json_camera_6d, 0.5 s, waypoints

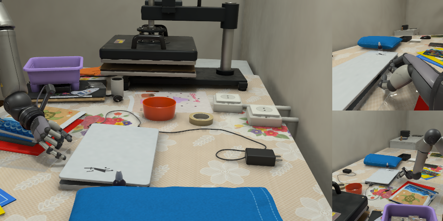R -241 84 884, 83 52 19, 8 22 -97, 0, tips 14 23 91, 17 32 57, 6 37 62, -11 84 103. Camera 430, 2 -94 -35
{"arm": {"position": [-0.241, 0.084, 0.884], "rotation": [0.549, -0.825, -0.135, 0.084, 0.215, -0.973], "gripper": 0.000, "thumb": [0.014, 0.023, 0.091], "index": [0.017, 0.032, 0.057], "middle": [0.006, 0.037, 0.062], "ring": [-0.011, 0.084, 0.103]}}

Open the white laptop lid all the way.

{"arm": {"position": [-0.243, 0.081, 0.889], "rotation": [0.437, -0.885, -0.162, 0.051, 0.204, -0.978], "gripper": 0.000, "thumb": [0.014, 0.022, 0.091], "index": [0.017, 0.031, 0.058], "middle": [0.006, 0.037, 0.062], "ring": [-0.011, 0.084, 0.103]}}
